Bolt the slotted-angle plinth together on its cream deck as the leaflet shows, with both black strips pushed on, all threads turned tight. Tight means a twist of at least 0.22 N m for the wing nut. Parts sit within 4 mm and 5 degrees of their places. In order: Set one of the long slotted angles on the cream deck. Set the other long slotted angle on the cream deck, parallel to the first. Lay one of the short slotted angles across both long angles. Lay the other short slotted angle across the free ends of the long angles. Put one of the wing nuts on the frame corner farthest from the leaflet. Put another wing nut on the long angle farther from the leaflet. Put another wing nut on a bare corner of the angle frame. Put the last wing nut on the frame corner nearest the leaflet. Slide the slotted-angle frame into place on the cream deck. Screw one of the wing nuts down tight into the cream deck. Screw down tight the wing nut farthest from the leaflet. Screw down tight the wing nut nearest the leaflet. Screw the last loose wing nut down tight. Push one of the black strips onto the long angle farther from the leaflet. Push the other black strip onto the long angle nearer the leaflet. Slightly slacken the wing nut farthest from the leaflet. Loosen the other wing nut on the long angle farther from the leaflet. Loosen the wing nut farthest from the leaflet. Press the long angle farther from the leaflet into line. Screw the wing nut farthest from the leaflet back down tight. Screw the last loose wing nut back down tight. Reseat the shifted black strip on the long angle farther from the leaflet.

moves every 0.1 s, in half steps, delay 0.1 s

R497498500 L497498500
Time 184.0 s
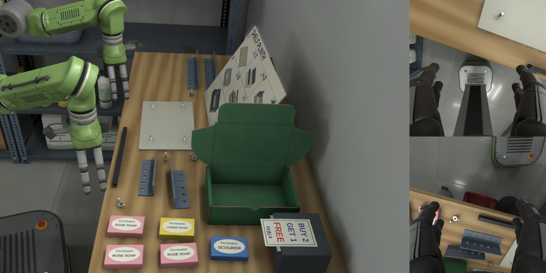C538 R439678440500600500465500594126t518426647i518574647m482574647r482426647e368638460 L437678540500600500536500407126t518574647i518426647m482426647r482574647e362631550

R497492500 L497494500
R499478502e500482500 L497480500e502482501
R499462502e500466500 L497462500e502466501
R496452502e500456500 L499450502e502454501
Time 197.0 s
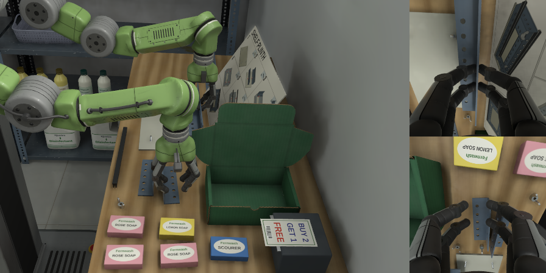C538 R491684436500600500401500485029t518477647i518522647m482522647r482478647e414629435 L506682526500600499600500509000t518506645i518493646m482493646r482505646e430633531

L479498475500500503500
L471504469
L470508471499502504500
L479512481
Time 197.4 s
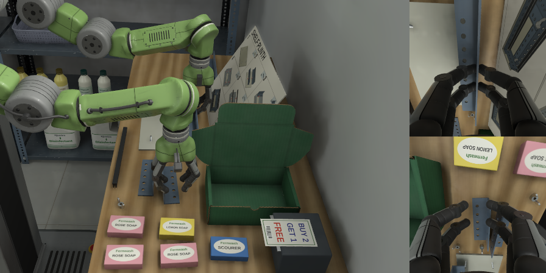C538 R492684436500600500401500485029t518477647i518522647m482522647r482478647e414629435 L502683521499600499600501509000t518506645i518493646m482493646r482505646e427634530

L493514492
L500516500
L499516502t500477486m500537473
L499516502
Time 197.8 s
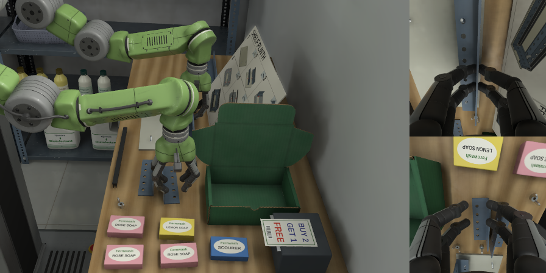C538 R491684436500600500401500485029t518477647i518522647m482522647r482478647e414629435 L501687519497600499600503508000t518506645i518493646m482493646r482505646e426635529

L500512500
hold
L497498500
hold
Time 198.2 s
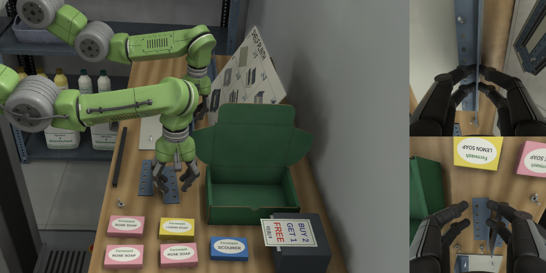C538 R491683436500600500401500485029t518477647i518522647m482522647r482478647e414629435 L501690519497600499600503508000t518506645i518493645m482493646r482505646e426636529

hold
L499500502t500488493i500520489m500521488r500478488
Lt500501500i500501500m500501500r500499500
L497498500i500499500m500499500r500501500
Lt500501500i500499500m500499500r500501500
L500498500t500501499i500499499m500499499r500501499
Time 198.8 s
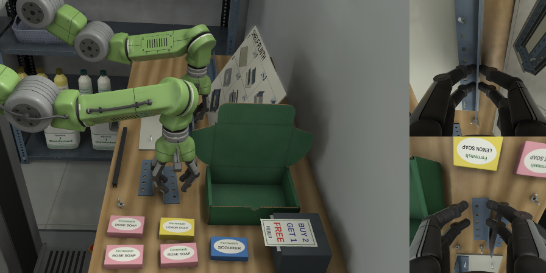C538 R491683436500600501401500485029t518477647i518522647m482522647r482478647e414629435 L501689520498600499600503508001t518508646i518491646m482491647r482508647e426636529

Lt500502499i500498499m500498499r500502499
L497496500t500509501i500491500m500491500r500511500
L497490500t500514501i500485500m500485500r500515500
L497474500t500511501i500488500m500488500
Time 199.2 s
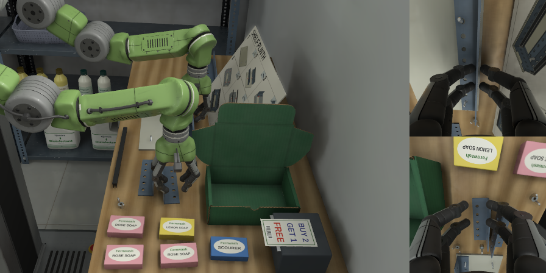C538 R491684436500600501401500485029t518477647i518522647m482522647r482478647e414629435 L501689520497600499600503508012t518514646i518486646m482486646r482513646e426636529

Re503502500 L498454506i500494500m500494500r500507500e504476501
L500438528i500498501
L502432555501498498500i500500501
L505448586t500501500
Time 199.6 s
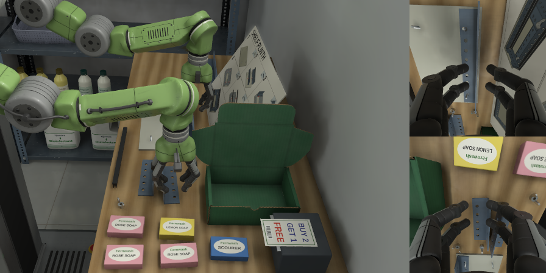C538 R491684436500600501401500485029t518477647i518522647m482522647r482478647e415630435 L501679523498600499600502508029t518522646i518477646m482477646r482523646e427632530

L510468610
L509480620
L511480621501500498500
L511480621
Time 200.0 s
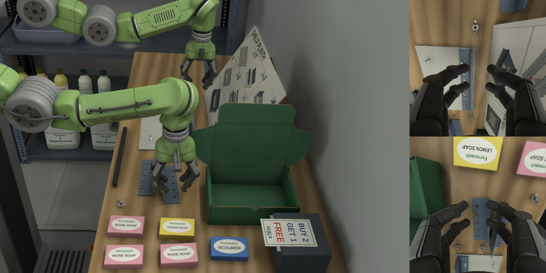C538 R491684436500600501401500485029t518477647i518522647m482522647r482478647e414630435 L503672546498600499600502509030t518523646i518477647m482477646r482523646e429627537

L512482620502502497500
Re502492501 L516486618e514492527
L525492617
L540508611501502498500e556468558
